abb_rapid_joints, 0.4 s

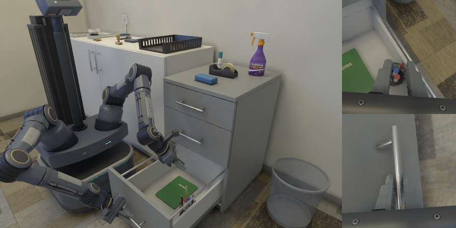R joints 32 81 26 97 -8 -16 -20, 532 -70 179, 50 51 -70, 0 -81 -59, 12. L joints -15 60 3 74 -74 62 -65, 643 156 408, 40 51 -76, 81 -58 3, 21. Torso joints 21. Camera 1157 -440 1041, -63 64 -43, 72 70 -1
T_ROB_R: MoveAbsJ [31.9,80.9,26.1,97.0,-7.5,-16.4,-20.2], vmax, fine, tool0;
T_ROB_R: g_MoveTo 11.7;
T_ROB_L: MoveAbsJ [-15.2,59.9,3.3,74.5,-74.4,62.2,-64.6], vmax, fine, tool0;
T_ROB_L: g_MoveTo 20.6;
Set_torso [21.0];

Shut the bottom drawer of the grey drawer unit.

T_ROB_R: MoveAbsJ [26.0,82.7,25.2,96.3,-4.1,-19.9,-19.1], vmax, fine, tool0;
T_ROB_R: g_MoveTo 0.0;
